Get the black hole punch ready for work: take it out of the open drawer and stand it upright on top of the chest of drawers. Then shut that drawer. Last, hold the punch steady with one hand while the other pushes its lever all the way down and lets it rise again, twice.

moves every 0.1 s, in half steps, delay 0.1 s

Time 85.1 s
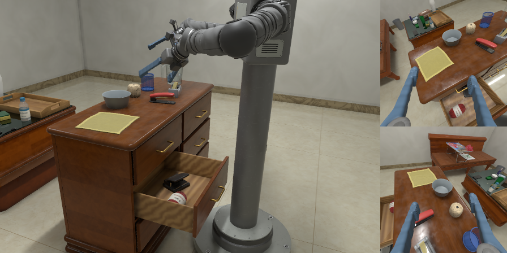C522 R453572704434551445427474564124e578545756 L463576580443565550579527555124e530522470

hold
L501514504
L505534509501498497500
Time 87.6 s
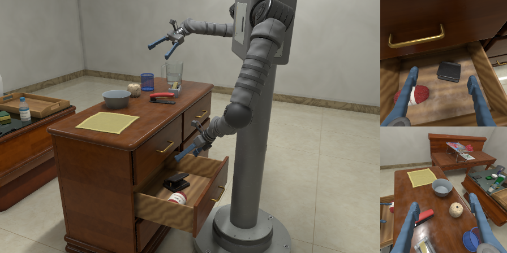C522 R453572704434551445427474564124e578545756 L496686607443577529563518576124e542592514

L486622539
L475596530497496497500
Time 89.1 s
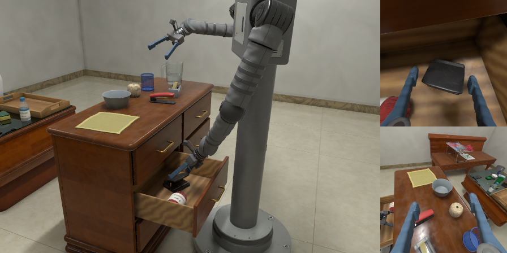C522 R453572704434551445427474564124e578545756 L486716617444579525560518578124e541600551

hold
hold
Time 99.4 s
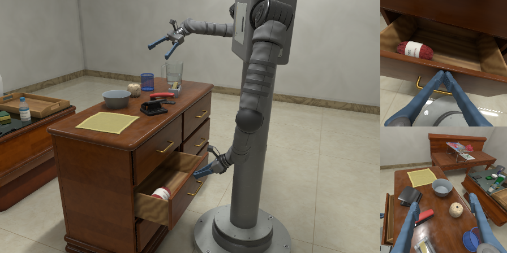C522 R453572704434551445427474564124e578545756 L506702594427562527533497594000e552598522

L362496554505496507500e434498575
L377496549
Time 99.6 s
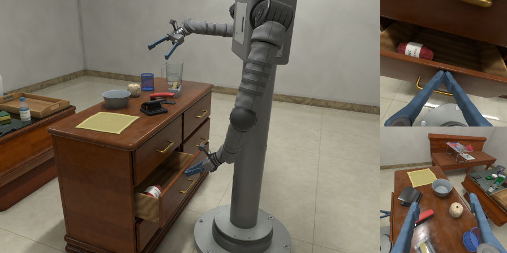C522 R453572704434551445427474564124e578545756 L495702598425560528532497595000e547598527

L396498542502498506500
L421498533
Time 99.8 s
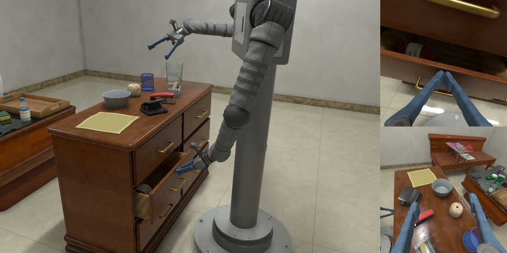C522 R453572704434551445427474564124e578545756 L484702602424559528531496595000e542598533

L439498524501498502500
L452498520
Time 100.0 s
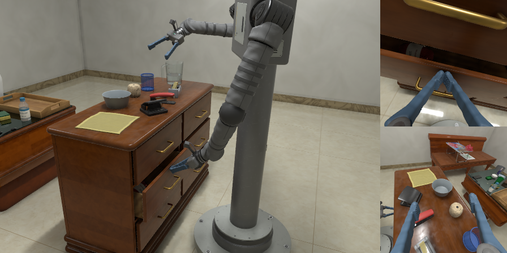C522 R453572704434551445427474564124e578545756 L477702605423558527531496595000e539598537

L459498517
L472500512
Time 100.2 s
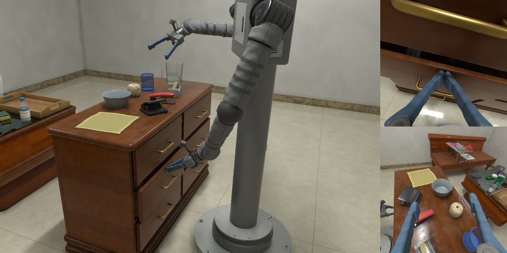C522 R453572704434551445427474564124e578545756 L473701607423558527531496595000e537598540

hold
L494500502501500502500
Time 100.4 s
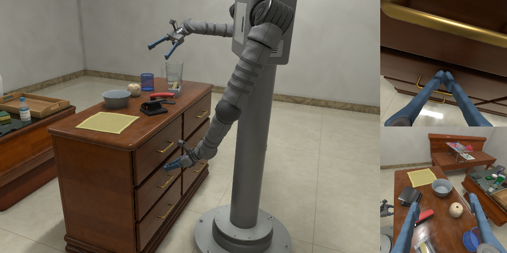C522 R453572704434551445427474564124e578545756 L470701608423558527530496595000e536597542

L496500499
hold
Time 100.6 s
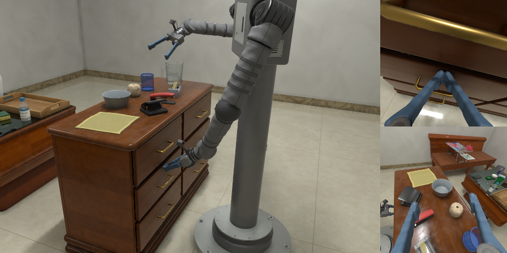C522 R453572704434551445427474564124e578545756 L470701609423558527530496595000e536597543

L496500499500500500500
hold
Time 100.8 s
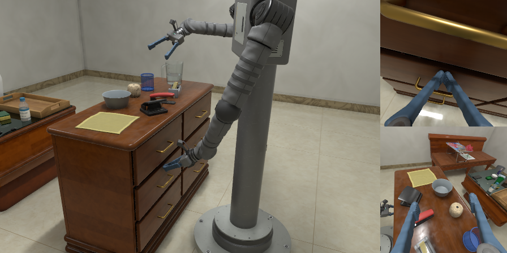C522 R453572704434551445427474564124e578545756 L470701609423557527531496595000e536597543

hold
hold
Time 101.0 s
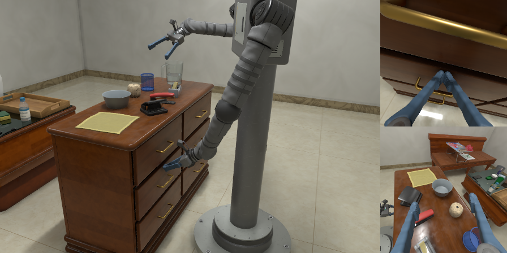C522 R453572704434551445427474564124e578545756 L470701609423557528531496595000e536597543

hold
hold
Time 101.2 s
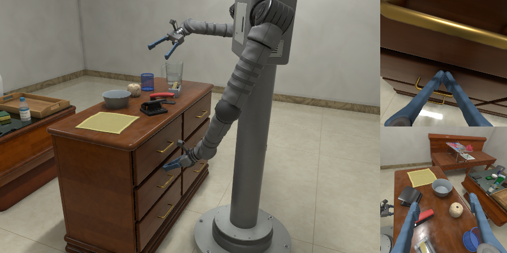C522 R453572704434551445427474564124e578545756 L470701609423557528531496595000e536597543

hold
hold
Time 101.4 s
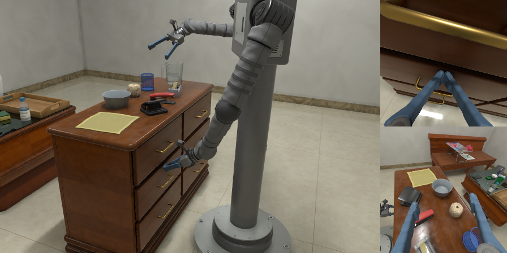C522 R453572704434551445427474564124e578545756 L470701609423557528531496595000e536597543

L499500498
L516500492
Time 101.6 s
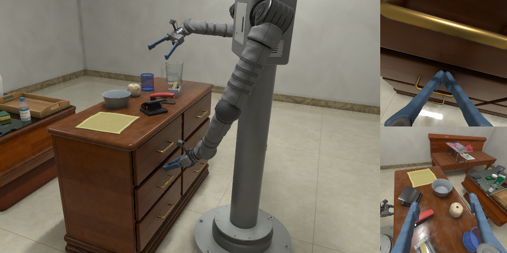C522 R453572704434551445427474564124e578545756 L470701609423557528531496595000e536597543

L537496484
L563468481502504499500
